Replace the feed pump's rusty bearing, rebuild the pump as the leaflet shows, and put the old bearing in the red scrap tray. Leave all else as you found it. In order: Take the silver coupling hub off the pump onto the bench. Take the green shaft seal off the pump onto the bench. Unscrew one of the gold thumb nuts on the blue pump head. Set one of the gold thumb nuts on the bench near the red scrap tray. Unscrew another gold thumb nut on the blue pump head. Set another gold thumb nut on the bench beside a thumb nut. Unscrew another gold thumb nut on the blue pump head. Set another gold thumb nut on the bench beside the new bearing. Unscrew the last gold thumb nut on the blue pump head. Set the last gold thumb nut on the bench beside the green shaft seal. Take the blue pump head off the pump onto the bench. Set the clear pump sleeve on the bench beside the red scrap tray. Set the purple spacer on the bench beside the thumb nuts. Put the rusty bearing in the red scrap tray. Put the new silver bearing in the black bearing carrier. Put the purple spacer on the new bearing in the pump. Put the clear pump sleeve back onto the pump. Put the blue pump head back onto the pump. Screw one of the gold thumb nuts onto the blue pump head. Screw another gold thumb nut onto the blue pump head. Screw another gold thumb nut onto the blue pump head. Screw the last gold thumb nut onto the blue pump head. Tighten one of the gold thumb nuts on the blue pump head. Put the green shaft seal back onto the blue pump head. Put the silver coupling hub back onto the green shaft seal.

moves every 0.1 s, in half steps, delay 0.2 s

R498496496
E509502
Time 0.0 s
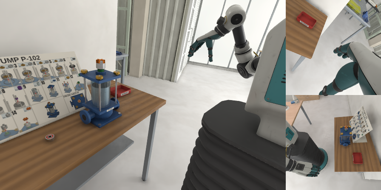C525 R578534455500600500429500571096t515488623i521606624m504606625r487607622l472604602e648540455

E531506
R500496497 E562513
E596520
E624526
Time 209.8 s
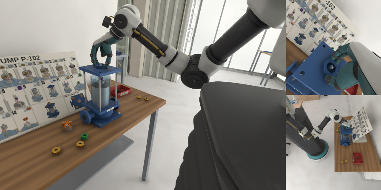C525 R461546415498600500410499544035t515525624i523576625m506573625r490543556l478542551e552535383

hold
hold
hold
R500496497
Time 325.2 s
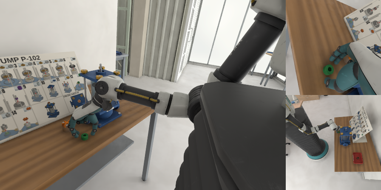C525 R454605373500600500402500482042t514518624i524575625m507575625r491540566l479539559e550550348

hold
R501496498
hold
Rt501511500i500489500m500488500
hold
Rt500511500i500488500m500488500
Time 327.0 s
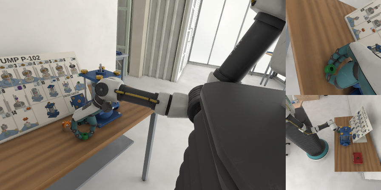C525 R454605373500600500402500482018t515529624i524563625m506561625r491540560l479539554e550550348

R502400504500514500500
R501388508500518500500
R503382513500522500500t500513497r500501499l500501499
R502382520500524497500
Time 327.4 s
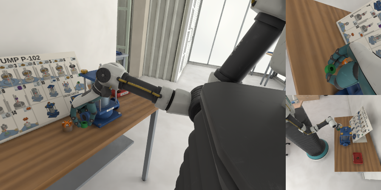C525 R454590373500600500401500487018t515529624i524563625m506561625r490540558l479540552e550550348

R504382527500526497500
R505384535500526500500r500502499l500501500
R508388545500528500500
R509394556500528500500
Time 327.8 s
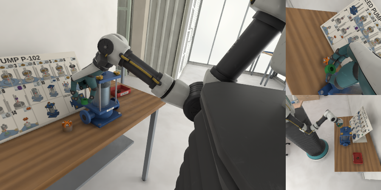C525 R455566377500600500400500504018t515529624i524562625m506561625r490541557l478541551e546548351

R511402566500526500500
R512414574500524500500
R513428585501522498500
R515448589501520498500
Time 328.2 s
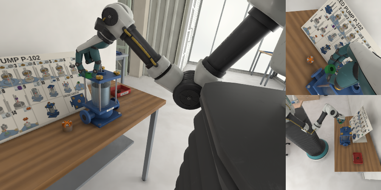C525 R456545389499600500403500523018t515529624i524562625m506561625r490543556l478542551e541543363

R515470584500516500500
R513488570500512500500
R510504554500508500500
R506514533500506500500
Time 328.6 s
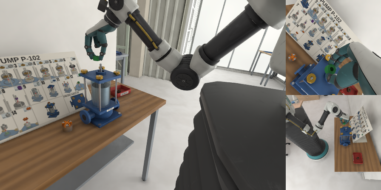C525 R459535404500600500406500535018t515529624i524562625m506561625r490543556l478542551e542534380

R503518515
R502514501
hold
R503498497502500501500
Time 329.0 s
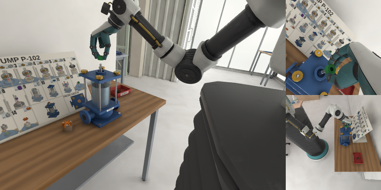C525 R460537415500600499409501541018t515529624i524562625m506561625r490543556l478542551e547532386

hold
hold
R500500497498500499500
R498502496
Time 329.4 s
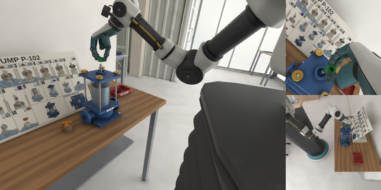C525 R460538415500600500409500541018t515529624i524562625m506561625r490543556l478542551e548532386

R497504495498500496500
R498506496
R500508497
R501512498
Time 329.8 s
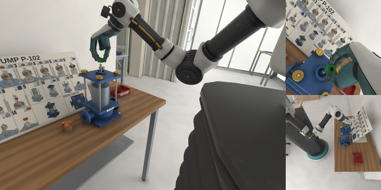C525 R460539415501600499409501541018t515529624i524562625m506561625r490543556l478542551e546532385

R501514498
R503518497500502500500
R503524497500512500500
R500530497500522500500
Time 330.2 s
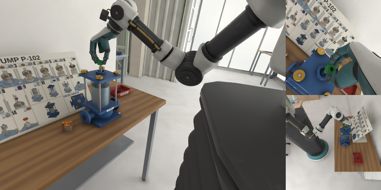C525 R460542415502600498409503541018t515529624i524562625m506561625r490543556l478542551e547533384

R500528497500530500500
R500518497500532500500
R503512497503532500500
R503510497503528500500
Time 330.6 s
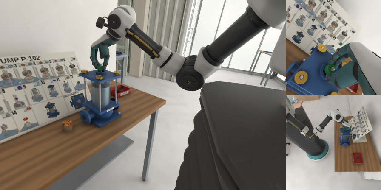C525 R460548415502600498415503552018t515529624i524562625m506561625r490543556l478542551e546537379

R501508496500518500500
R500508497498508499500
hold
hold
